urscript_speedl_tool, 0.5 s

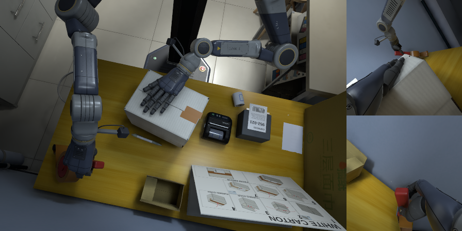R -216 713 53, -13 99 -2, -22 -5 -98, 16, tips 14 31 124, 22 61 125, 5 63 126, -10 43 56, -22 41 51. L 2 755 299, -31 89 -35, 57 46 68, 30, tips 56 -104 74, 27 -144 97, 4 -153 102, -18 -145 97, -40 -123 85. Base. Camera 1645, 7 95 29, 100 -7 0

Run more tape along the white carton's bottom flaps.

speedl(in_tool([-0.082, -0.017, -0.109, 0.04, -0.61, -0.06]), a=5) # right
rq_move(251) # right
set_thumb([0.000, 0.000, 0.000]) # right
set_index([0.000, 0.002, 0.001]) # right
set_middle([0.000, 0.000, 0.000]) # right
set_ring([0.000, 0.000, 0.000]) # right
set_little([0.000, 0.000, 0.000]) # right
speedl(in_tool([-0.001, 0.000, 0.000, 0.00, 0.00, 0.00]), a=5) # left
rq_move(180) # left
set_thumb([-0.005, -0.001, 0.000]) # left
set_index([-0.001, 0.000, -0.001]) # left
set_middle([0.000, 0.000, 0.000]) # left
set_ring([0.000, 0.000, 0.000]) # left
set_little([0.000, 0.000, 0.000]) # left
set_base([0.000, 0.000, 0.000])
